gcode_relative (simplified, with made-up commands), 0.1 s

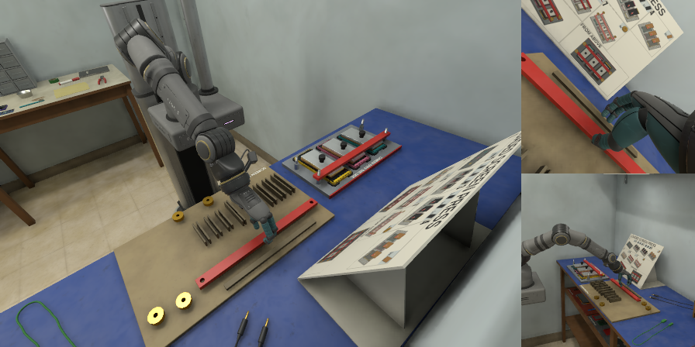R 648 -84 832, 5 0 -100, 100 2 5, 31, tips 13 18 105, 20 62 105, 5 61 105. Base. Camera 941 -258 1288, -65 41 -64, 59 80 -9

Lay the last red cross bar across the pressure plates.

G91 G1 X0.0 Y0.1 Z-5.7 A0.0 B0.0 C0.0 S31.5
